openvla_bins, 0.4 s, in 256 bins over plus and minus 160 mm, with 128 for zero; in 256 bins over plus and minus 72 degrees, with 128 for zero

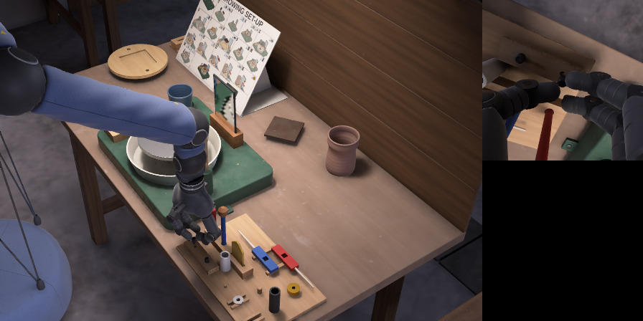R -115 194 1754, 1 76 65, -81 -38 45, 3, tips 0 -14 159, 15 12 161, -15 9 159. Base. Camera 2106, 0 -76 -65

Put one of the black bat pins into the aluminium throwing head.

91 83 122 128 127 127 0 128 128 128 128 128 128 128 128 128 128 128 128
